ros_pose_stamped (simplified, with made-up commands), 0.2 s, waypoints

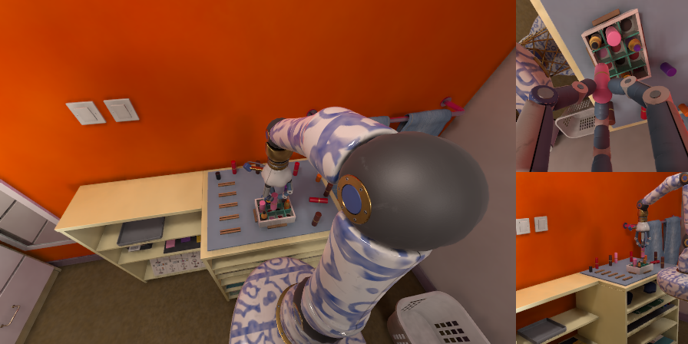R 387 15 1028, 0 0 -100, 60 -80 0, 17, tips 0 -16 146, 14 8 146, -15 8 146. Base. Camera 18 137 1551, 67 -12 -73, -18 -98 0
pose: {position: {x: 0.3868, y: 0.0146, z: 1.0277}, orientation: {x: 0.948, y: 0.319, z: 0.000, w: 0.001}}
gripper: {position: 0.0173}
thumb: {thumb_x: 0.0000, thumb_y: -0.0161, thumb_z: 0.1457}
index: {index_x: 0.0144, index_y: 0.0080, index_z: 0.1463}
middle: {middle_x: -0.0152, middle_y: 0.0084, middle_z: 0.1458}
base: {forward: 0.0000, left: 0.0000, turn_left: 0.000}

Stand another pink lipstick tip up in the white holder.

pose: {position: {x: 0.3868, y: 0.0147, z: 1.0265}, orientation: {x: 0.948, y: 0.319, z: 0.000, w: 0.000}}
gripper: {position: 0.0028}
thumb: {thumb_x: 0.0000, thumb_y: -0.0058, thumb_z: 0.1406}
index: {index_x: -0.0002, index_y: -0.0004, index_z: 0.1379}
middle: {middle_x: -0.0014, middle_y: 0.0012, middle_z: 0.1382}
base: {forward: -0.0001, left: -0.0001, turn_left: 0.000}
